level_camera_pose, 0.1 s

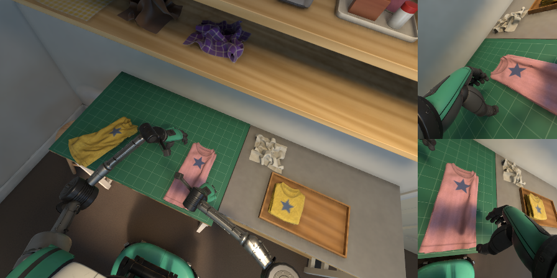R 62 902 210, -19 98 -11, 73 21 65, 68, tips 15 7 125, 21 89 126, 4 90 125, -13 92 122, -26 90 109. L -49 895 444, 5 100 -3, -80 2 -60, 69, tips 15 -6 124, 21 -89 126, 4 -91 125, -13 -91 122, -28 -92 108. Base. Camera 1007, 10 87 48, 99 -12 0
R515725303481598489573521565068t500500500i500500500m500500500r500500500l500500500 L488724361505600497420502440069t500500500i500500500m500500500r500500500l500500500 B500500500

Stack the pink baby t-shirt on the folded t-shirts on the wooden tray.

R518726304481598493569518570069t500497499i500501499m500500501r500498500l499502500 L489724358508600495424502435070l500503501
